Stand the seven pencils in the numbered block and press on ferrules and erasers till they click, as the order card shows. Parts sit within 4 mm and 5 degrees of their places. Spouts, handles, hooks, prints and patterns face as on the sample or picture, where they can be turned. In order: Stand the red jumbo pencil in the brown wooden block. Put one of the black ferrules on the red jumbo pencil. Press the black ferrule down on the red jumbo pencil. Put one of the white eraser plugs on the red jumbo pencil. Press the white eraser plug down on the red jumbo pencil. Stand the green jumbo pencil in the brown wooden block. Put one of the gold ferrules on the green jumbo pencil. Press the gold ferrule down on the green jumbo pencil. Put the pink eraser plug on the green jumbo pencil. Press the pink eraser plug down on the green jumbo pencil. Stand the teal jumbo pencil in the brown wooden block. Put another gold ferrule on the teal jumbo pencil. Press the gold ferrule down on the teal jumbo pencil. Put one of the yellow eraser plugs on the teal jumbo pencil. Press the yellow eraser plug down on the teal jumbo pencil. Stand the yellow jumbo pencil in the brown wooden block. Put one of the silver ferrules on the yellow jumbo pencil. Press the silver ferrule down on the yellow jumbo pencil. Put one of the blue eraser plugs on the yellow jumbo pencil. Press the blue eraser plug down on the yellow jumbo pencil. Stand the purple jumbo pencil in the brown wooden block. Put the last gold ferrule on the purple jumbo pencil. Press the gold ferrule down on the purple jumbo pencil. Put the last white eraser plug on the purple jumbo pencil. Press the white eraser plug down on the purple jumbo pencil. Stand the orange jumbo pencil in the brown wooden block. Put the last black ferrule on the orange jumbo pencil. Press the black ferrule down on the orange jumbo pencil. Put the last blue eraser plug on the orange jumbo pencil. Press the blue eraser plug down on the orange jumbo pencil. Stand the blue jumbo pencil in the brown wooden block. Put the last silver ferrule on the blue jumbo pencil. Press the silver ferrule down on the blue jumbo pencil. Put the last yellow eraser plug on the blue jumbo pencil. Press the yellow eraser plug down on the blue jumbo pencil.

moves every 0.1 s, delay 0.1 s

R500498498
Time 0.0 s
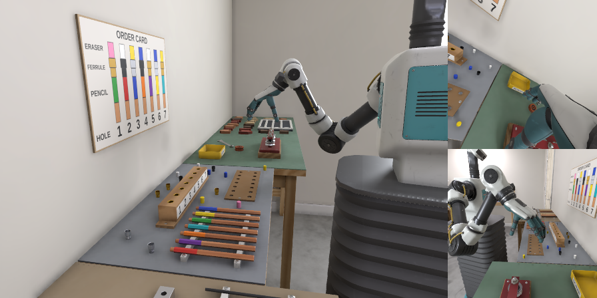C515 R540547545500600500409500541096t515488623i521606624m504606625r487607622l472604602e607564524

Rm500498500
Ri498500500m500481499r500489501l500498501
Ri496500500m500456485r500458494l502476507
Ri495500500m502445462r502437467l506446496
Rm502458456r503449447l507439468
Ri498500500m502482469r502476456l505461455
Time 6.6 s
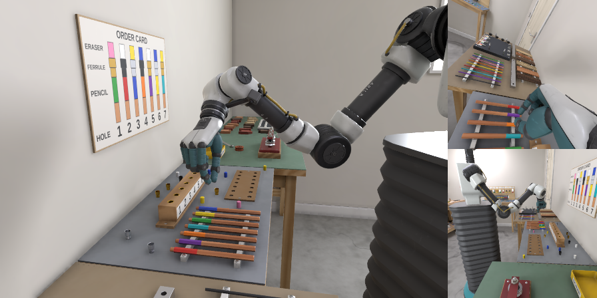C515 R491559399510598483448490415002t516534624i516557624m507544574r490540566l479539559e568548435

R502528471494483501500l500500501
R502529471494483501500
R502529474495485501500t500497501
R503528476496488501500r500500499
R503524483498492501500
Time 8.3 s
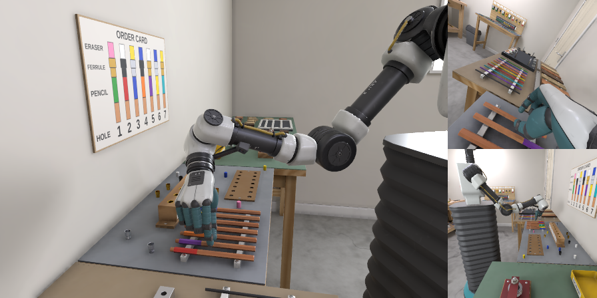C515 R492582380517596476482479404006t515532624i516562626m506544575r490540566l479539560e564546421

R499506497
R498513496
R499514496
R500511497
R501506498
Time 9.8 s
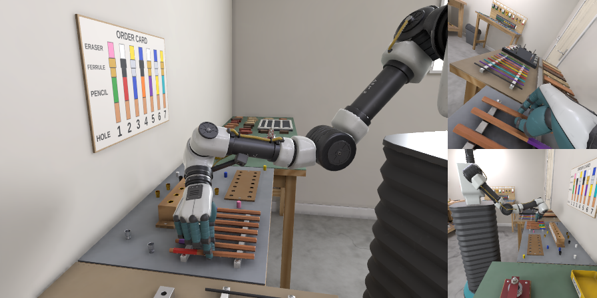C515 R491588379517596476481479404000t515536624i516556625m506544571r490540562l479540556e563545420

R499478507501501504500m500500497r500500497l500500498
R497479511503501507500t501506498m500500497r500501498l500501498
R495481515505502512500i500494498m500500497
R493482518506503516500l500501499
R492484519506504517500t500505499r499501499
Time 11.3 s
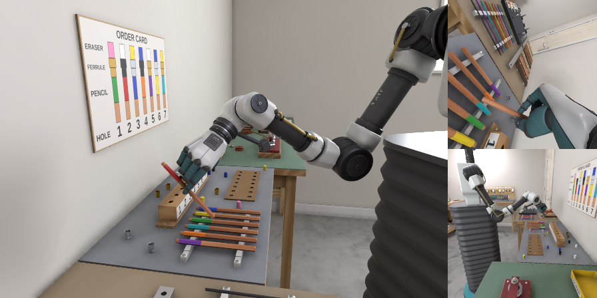C515 R478565408442581507476492403000t515536624i516557626m506544567r490541559l478541554e581556432

R494488518507504517500
R494487519507504517500
R494487519507504517500
R494488519507504517500
R494489518507503517500
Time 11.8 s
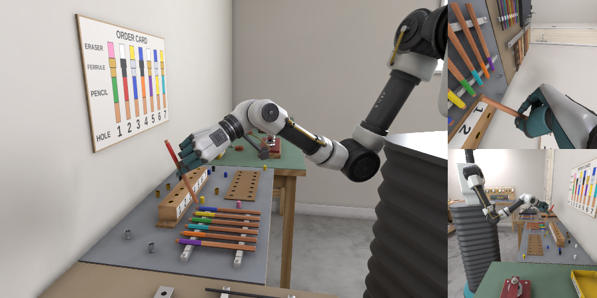C515 R473558419421558521471496404000t515536624i516557626m506544567r490541559l478541554e588559437

R493490518507503518500
R493492519508504517500
R495494517507504516500
R496498515506503514500
R497505510504502509500
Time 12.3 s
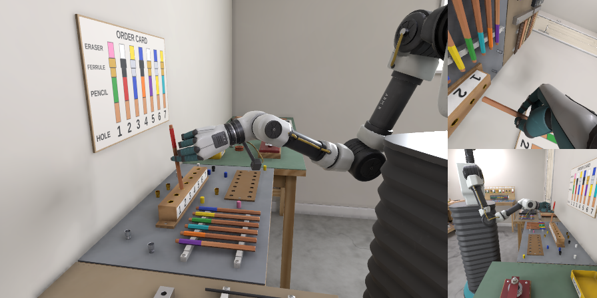C515 R469553430410528532466499406000t515536624i516557626m506544567r490541559l478541554e595560442

R498508505503501505500
R500506501
R501502499500501501500
hold
hold
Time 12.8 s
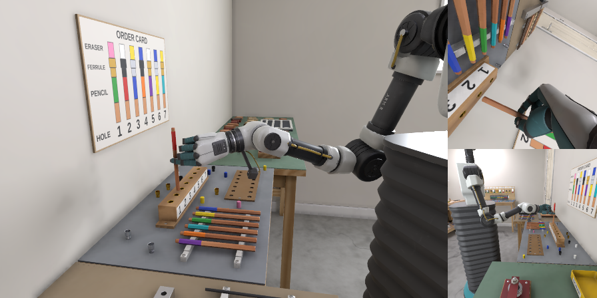C515 R468556432409521535464500407000t515536624i516557626m506544567r490541559l478541554e597561443

R500500499499500500500
R499501499497500501500
R499502499496500501500
R499502500497500501500
R500502499498500501500
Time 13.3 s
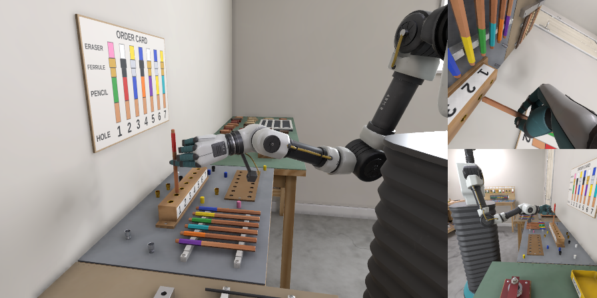C515 R468557432408521534464495407000t515536624i516557626m506544567r490541559l478541554e598561443

R501503499
R501505499
R500504499
R500502499
hold
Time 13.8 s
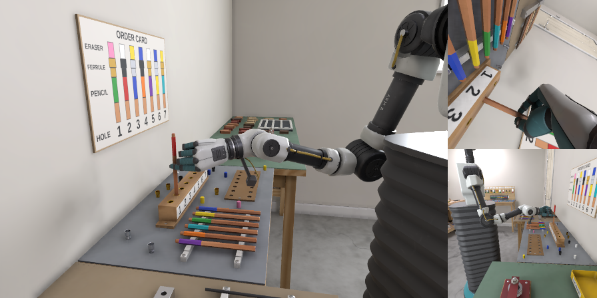C515 R468560433408521534464494407000t515536624i516557626m506544567r490541559l478541554e598561443

hold
hold
R501505499
R501511499
R501514499
R501513499
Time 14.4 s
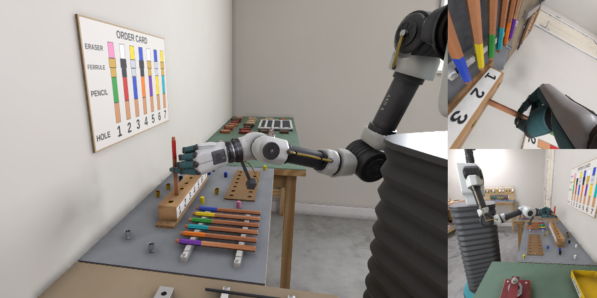C515 R468563433408521534464494407000t515536624i516557626m506544567r490541559l478541554e599561442

R501513499
R501511499t501503499i500495498
R501506499t500501500i500498500
R500502499t500499500i500501500
Rt500497500i500504500
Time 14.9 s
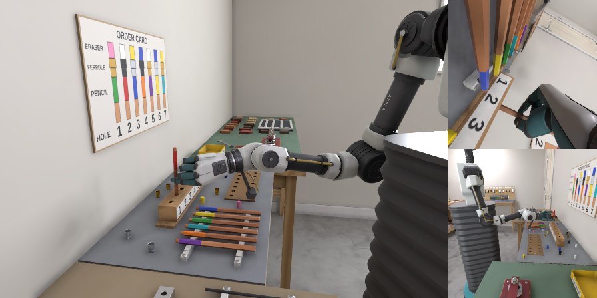C515 R468570433408521534464494407000t515535624i516557626m506544567r490541559l478541554e599561442

Rt500495500i500505500
Rt500493500i499508499m500500502r500500502l500499502
Rt500496500m500501503r500498503l501498503
R502498498i499503500m500501504r500498504
R509498496m500500502l501499503
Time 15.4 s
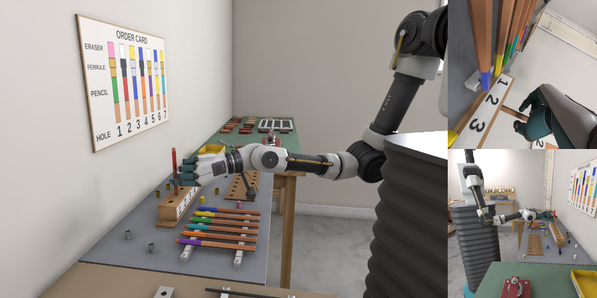C515 R468570433408521534464494407011t515529624i515565625m507544569r490541561l478540556e599561442

R517499494m500500502r500500502
R521499497497501498500m500500502r500500502
R520498502494503497500l500500501
R515499510491506495500m500500502r500501502l500500501
R509500516488508493500
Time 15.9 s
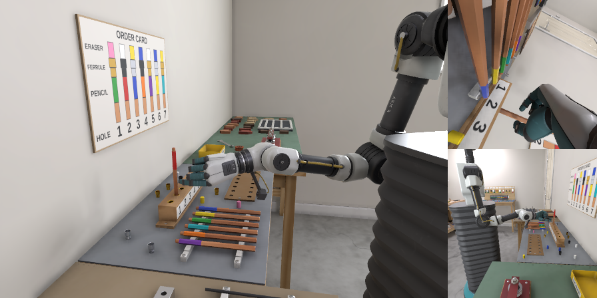C515 R475570432410525535462491408012t515529624i515566626m507545572r490539565l479539559e607563441

R502499519486510492500m500499501
R497498520486511492500
R493498519487511492500m500499501
R491498518487512493500
R490498518487513493500
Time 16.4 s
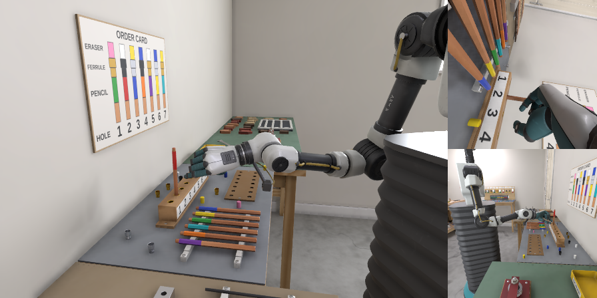C515 R477571442421546541445476420011t515529624i515566626m507544574r490540566l478539559e606561447

R489497518487513494500
R489498518488513494500
R490498517489513494500
R490498517488514495500
R490498517488514495500
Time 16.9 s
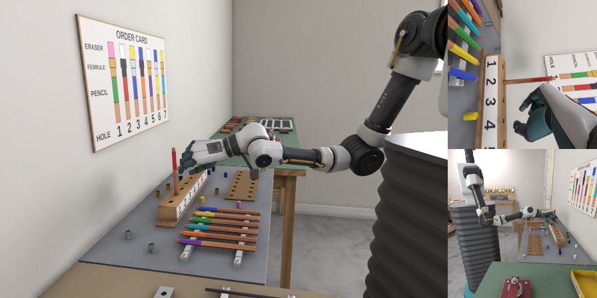C515 R471572453438565545425468442011t515529624i515566626m507543574r490540566l478539559e597559450

R491498517489514495500
R491498516489514495500
R491498516489514496500
R492498516489515496500
R493498516490515496500
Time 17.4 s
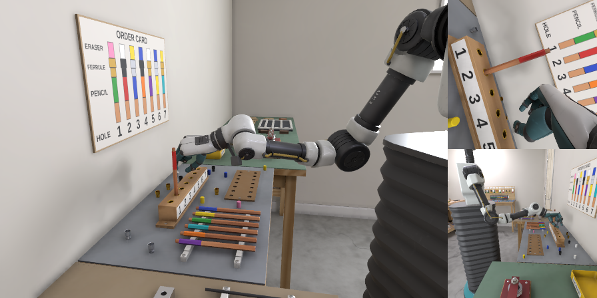C515 R467572462456579542410466472011t515529624i515566626m507543574r490540566l478539559e587556451

R493498516490515496500
R493499516489515496500
R493499516489514496500
R494499516490514496500
R495499516490515496500
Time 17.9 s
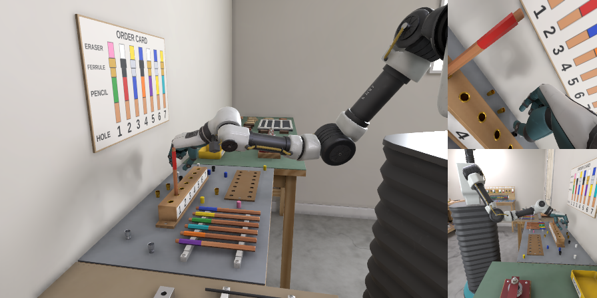C515 R463573471474590534405471505011t515529624i515566626m507543574r490540566l478539559e577551451

R496500516489515496500
R496501515489515496500
R497502515490515496500
R498502515490515496500
R499502515490515497500
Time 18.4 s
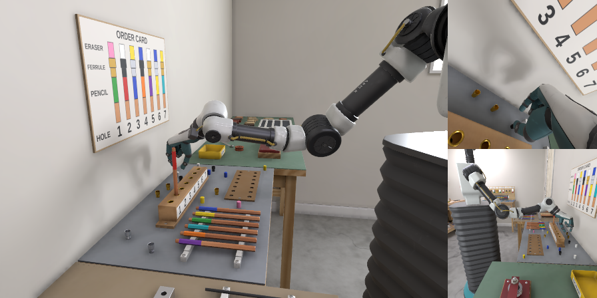C515 R461575480489597521408482536011t515529624i515566626m507543574r490540566l478539559e567544451

R500503515490515497500
R501505514490515496500
R502507512491513497500
R502509508494509498500
R503511504497505499500
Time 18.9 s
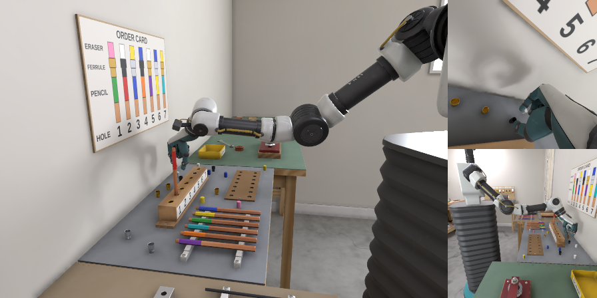C515 R461579487499600503421497561011t515529624i515566626m507543574r490540566l478539559e559537452

R502506500499502499500
R502501499
R501498499500500500500
hold
hold
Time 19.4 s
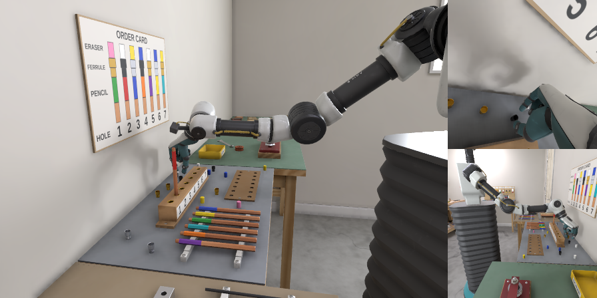C515 R461582488500600500424500565011t515529624i515566626m507543574r490540566l478539559e558536452

R502504501
R502510503500500501500
R502513502
R502511500t500504500i501494499
R501506499
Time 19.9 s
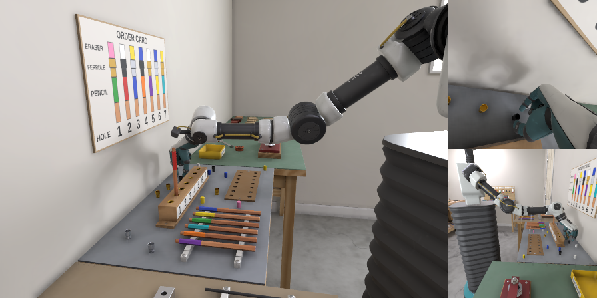C515 R461587489500600500424500565011t515529624i515566626m507543574r490540566l478539559e558536451

R501502499t500504500i501494500
Rt500504500i500496500
Rt500501500i500498500
Rt500502499i500498499m500500499r500500499
Rm500500498r500500498l501501498
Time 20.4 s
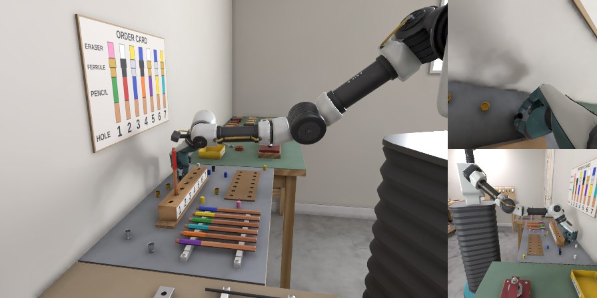C515 R461589489500600500424500565004t515532624i516560626m507543574r490540566l478539559e558536451

R502497499t500504499i500497499m500500497r500500497
R502489499
R501480498l500500499
R500471491500497500500t500503500m500500499r500500499
R499467482500493499500
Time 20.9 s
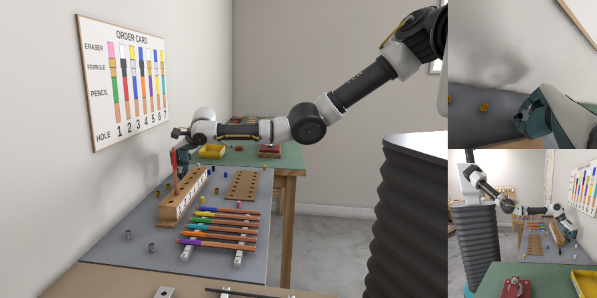C515 R461585489499600500424500565004t515533624i516560625m507543571r490540564l479540557e558536452

R499463472500489499500
R500462463500486499500
R503461458500484500500
R505463457500483500500
R506463458500483499500
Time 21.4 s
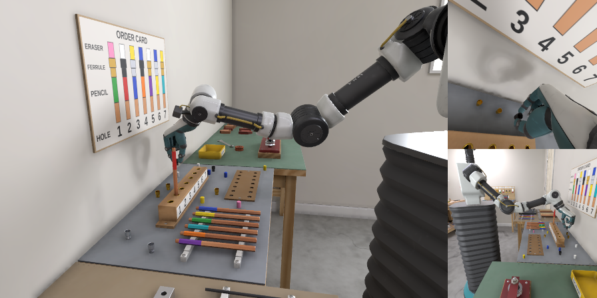C515 R460567474500600500412500548004t515533625i516559625m507544571r490540563l479539557e559538450

R506463458499483499500
R506463457499483500500
R507463457500483500500
R508463457500483500500
R509465459499484500500
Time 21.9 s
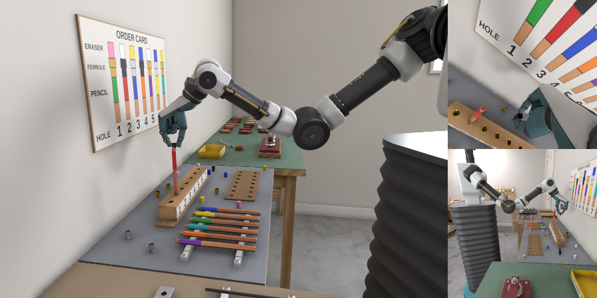C515 R463548451500600501402500518004t515533625i516559625m507544571r490540563l479539557e557538443

R508472465499486500500
R507480470499488500500
R505494481499492500500
R503504490500496500500
R502505495500498500500
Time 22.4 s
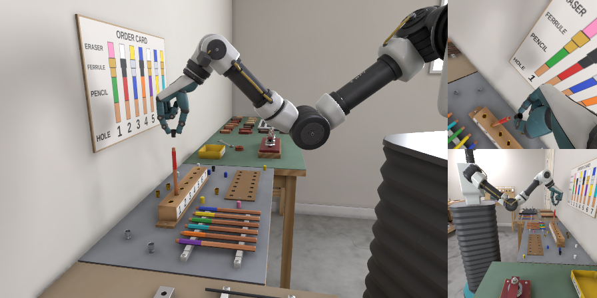C515 R466536434500600500400500494004t515533625i516559625m507544571r490540563l479539557e554536434

hold
hold
R501504499
R501510499
R501511499
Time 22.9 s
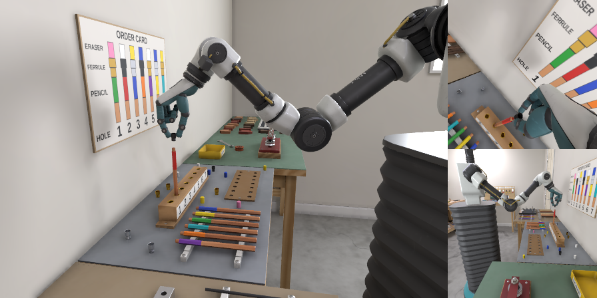C515 R466539433500600500400500492004t515533625i516559625m507544571r490540563l479539557e555537434

R500508499
R501507499
R501505499
R501502499
hold
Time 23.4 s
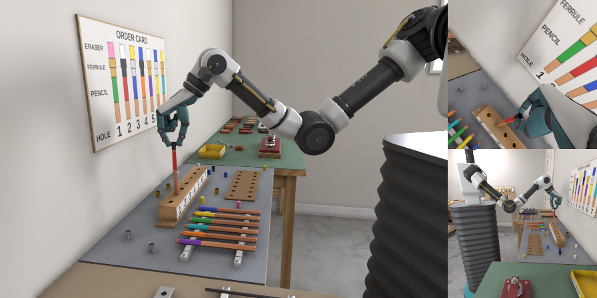C515 R466544433500600500400500492004t515533625i516559625m507544571r490540563l479539557e557539434

hold
R502498499
Rt500502499
Rt500501500i500499500
R501499499t500499500i500501500
Rt500497500i500503500
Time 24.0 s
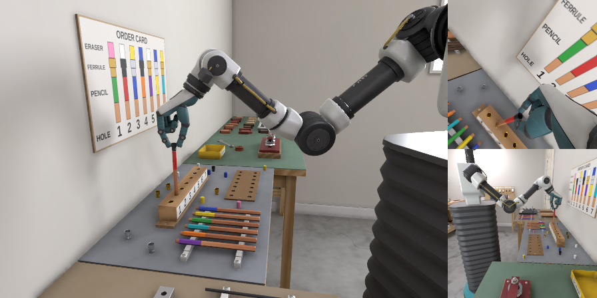C515 R466545433500600500400500492004t515532625i516560626m507544571r490540563l479539557e557539434

R502498499
R502495499
R502492500m500500502r500500501l500500501
R501490500r500500502l500500502
R501490499t500501500
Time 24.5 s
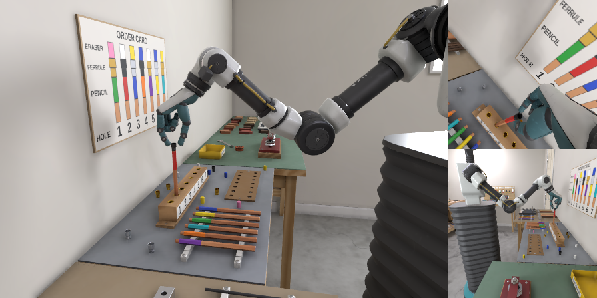C515 R467543433500600500400500492008t515530624i516562625m507543572r490540564l478539557e557539434

R500492499m499500502r500500502
R499494499t500506500i500495500l501500501
hold
R501498499t500505500i500495500
R502500499t500505500i500495500
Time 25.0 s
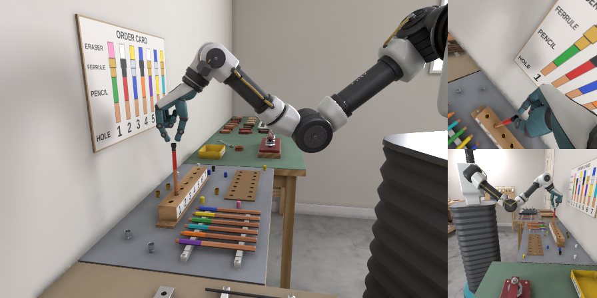C515 R466541433500600500400500492001t515535625i516558626m506543574r490540566l479539559e555537434

Rt500505500i500495500
R501500499t500505500i501494500
R501500499t500505500
R501504499t501505498i501494498m500500499r500500499
R502509499t501509497i502491497m500500497r500500497l500500497
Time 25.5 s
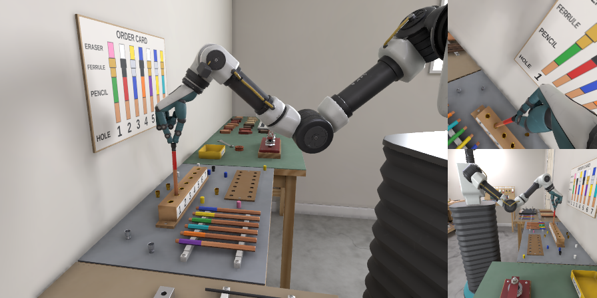C515 R466542433500600500400500492000t515540625i517553626m506543574r490540566l479539559e555538434

R502515499
R502522499i501491497m500500497r500500497
R501526500m501500497r500500497l501500498
R501527500m501500497l501501498
R500521500m500500497r500500497l500501498
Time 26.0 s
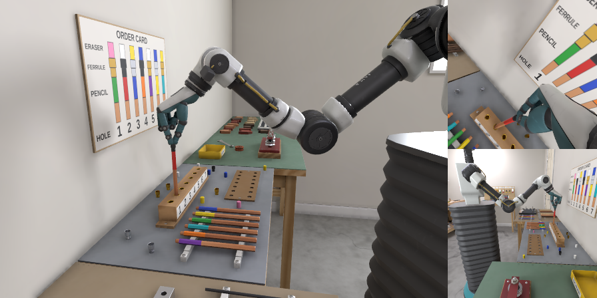C515 R466543433496600500400496492000t514543624i516552626m506544569r490540562l479540556e557539434

R500514499m500500497l500500498
R500513499
Rm500501498r500501498l500501498
R502513499m500501498
hold
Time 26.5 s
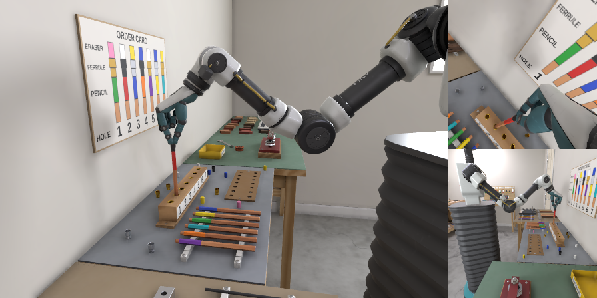C515 R466543433498600500400498492000t514542624i517552626m506544566r490541558l479541553e556539434

R501511499r499501499
R501504499r499502499
R500496500
R499491505499503500500r500501500
R499489511498506501500
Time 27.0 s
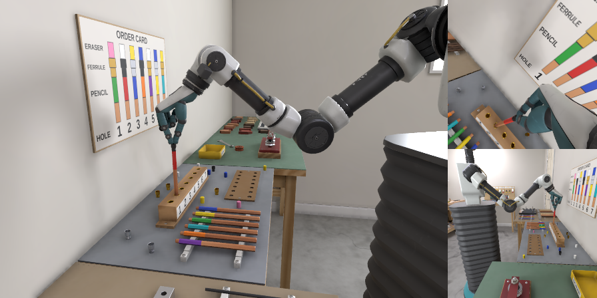C515 R466542433500600500400500493000t514541624i517551626m506545565r490543557l478541552e556538434

R499497521497510502500t501503499i500497499m500499502r500500502l501500501
R497507530496514502500t501494500i499507500m500500506r500500504l500500503
R496515536495516502500t501488500i499513500m500501507r500499504l500499504
R495519538495517503500t501488500i499513500m500500506r500499503
R495521538495517503500t500492500m500499504r500500502l500499502
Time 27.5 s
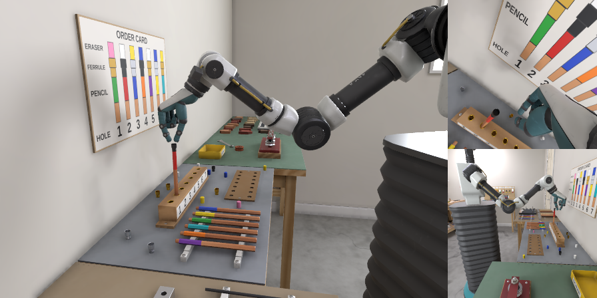C515 R463545448496600493401497516003t515534624i516559625m507545571r490542561l478541555e558538444

R495522538495517503500m500499503r500500502l500500502
R496522538495517503500r500500502
R497521538495517503500r500500502l500500502
R498521538494517503500
R498521537494517503500r500499501
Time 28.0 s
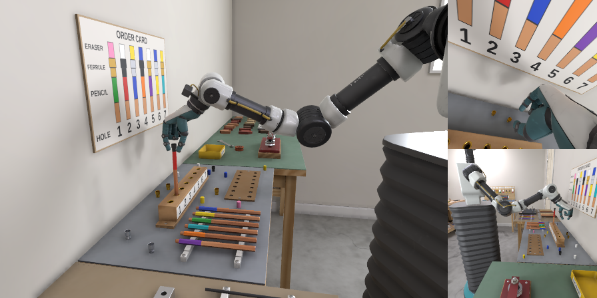C515 R460558469488598485412496546011t515529624i515566626m507544574r490542564l478540558e563539456

R498522538495517504500r500499501l501499501
R499522538495517504500
R500522537495517503500r500499501
R501522537495517503500
R500522532495515504500
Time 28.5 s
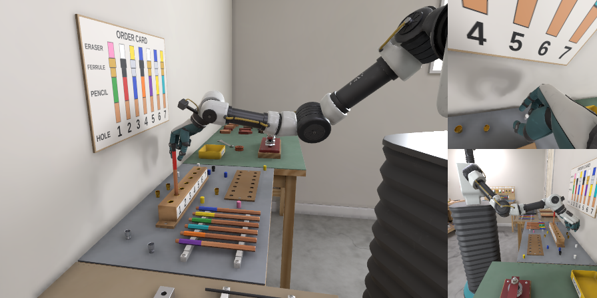C515 R458571490476595480431498572011t515528624i515566626m507544574r490540566l479539560e566537462

R500522527496513504500
R500519517497508503500
R500515506499504501500
R501508501
hold
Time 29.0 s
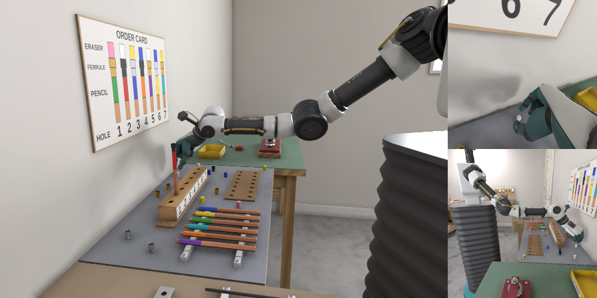C515 R457582500469593479444500583011t515528624i515566626m507544574r490540566l479539560e563535462

hold
hold
hold
R500505502
R499511505
R500513503
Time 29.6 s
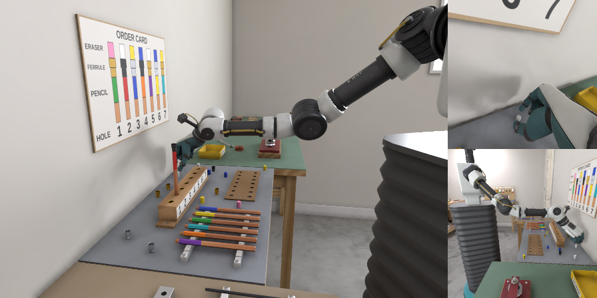C515 R457584501469593479444500583011t515528624i515566626m507544574r490540566l479539560e562535461

R501511500t500505500i500494500
R502507499
Ri500493500
Rt500504500i501493500
Rt500504500i501493500
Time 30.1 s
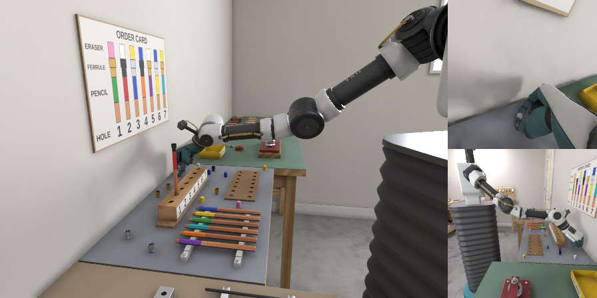C515 R457589502469593479444500583004t515533624i516559626m507544574r490540566l479539560e560533459

Rt500501500i501496499
Rt500503499i500496498m500500498r500500499l500500499
R502497499t500503499m500500497r500500498l500500498
R501489499r500500497
R502480498500499500500m500500498l501500498
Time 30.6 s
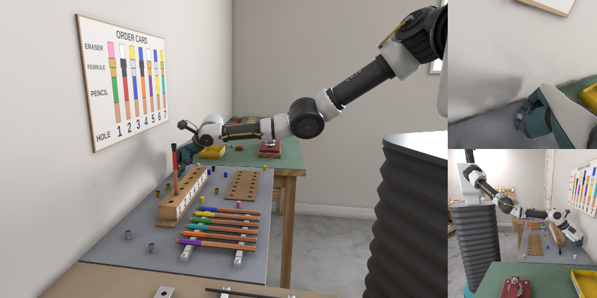C515 R457589502469593479444500583002t515533625i516557626m507544572r490540565l478539558e560533459

R504475492500495500500
R505474485500491499500
R503472477500487499500
R502471470500483499500
R501472466499482499500
